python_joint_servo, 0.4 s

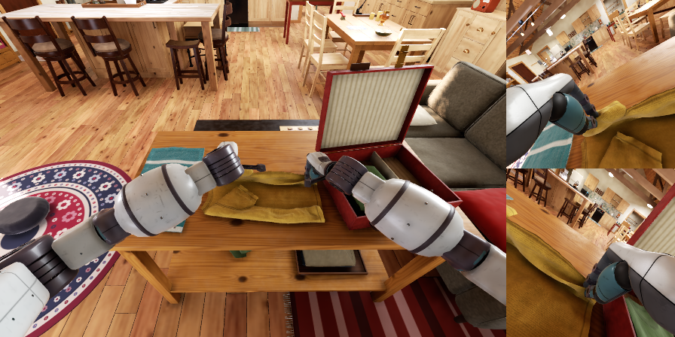R joints 54 47 -47 108 17 -57 50, 762 -220 834, 25 2 -97, 97 7 25, 0, tips 20 47 154, 30 61 155, 7 63 155. L joints 65 33 -58 111 5 -85 68, 749 79 893, 26 4 -97, -95 -16 -26, 0, tips 22 -48 154, 32 -64 155, 4 -58 153. Torso joints 483. Base. Head 0 45. Camera 195 0 1449, 71 0 -71, 0 -100 0
right.servo_j([0.947, 0.818, -0.823, 1.877, 0.300, -0.998, 0.873])
right.gripper.move(0.000)
right.move_thumb(0.020, 0.047, 0.154)
right.move_index(0.030, 0.061, 0.155)
right.move_middle(0.007, 0.063, 0.155)
left.servo_j([1.136, 0.572, -1.018, 1.946, 0.087, -1.485, 1.190])
left.gripper.move(0.000)
left.move_thumb(0.022, -0.048, 0.154)
left.move_index(0.032, -0.064, 0.155)
left.move_middle(0.004, -0.058, 0.153)
torso.move(0.483)
base.move(0.000, 0.000, 0.000)
head.move(-0.002, 0.785)

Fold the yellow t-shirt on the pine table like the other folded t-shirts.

right.servo_j([0.891, 0.818, -0.802, 1.909, 0.201, -0.982, 0.938])
right.move_thumb(0.026, 0.085, 0.137)
right.move_index(0.028, 0.037, 0.143)
right.move_middle(0.007, 0.051, 0.148)
left.servo_j([1.058, 0.553, -1.047, 2.006, -0.076, -1.598, 1.296])
left.move_thumb(0.026, -0.084, 0.137)
left.move_index(0.028, -0.037, 0.142)
left.move_middle(0.007, -0.050, 0.148)
